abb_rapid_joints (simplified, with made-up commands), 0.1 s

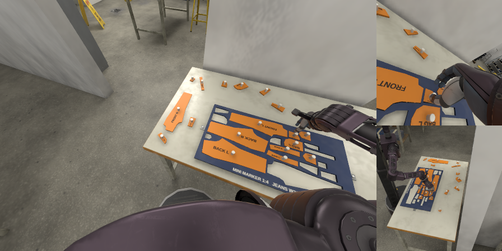R joints 91 103 -113 116 41 -61 82, 339 -506 868, 0 0 -100, 62 -78 -1, 23, tips 13 21 104, 20 57 105, 5 57 105, -8 34 55, -18 32 49. Torso joints 638. Base. Camera 117 -13 1345, 53 -7 -85, -14 -99 0
MoveAbsJ [91.5,103.3,-112.6,115.7,41.4,-60.5,81.9], v10, fine, tool0;
g_MoveTo 23.1;
Set_thumb [13.0,21.3,104.0];
Set_index [20.1,57.1,105.3];
Set_middle [5.0,56.9,105.0];
Set_ring [-8.0,33.8,54.6];
Set_little [-17.6,32.4,49.4];
Set_torso [637.5];
Set_base [0.0,0.0,0.0];

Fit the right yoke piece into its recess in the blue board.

MoveAbsJ [90.9,90.9,-111.2,101.8,46.5,-58.3,80.7], v600, fine, tool0;
g_MoveTo 23.0;
Set_thumb [13.0,21.4,104.0];
Set_index [20.1,57.5,104.6];
Set_middle [5.0,57.0,104.9];
Set_ring [-8.0,33.5,55.6];
Set_little [-17.0,32.5,49.0];
Set_base [-0.2,-0.2,0.0];
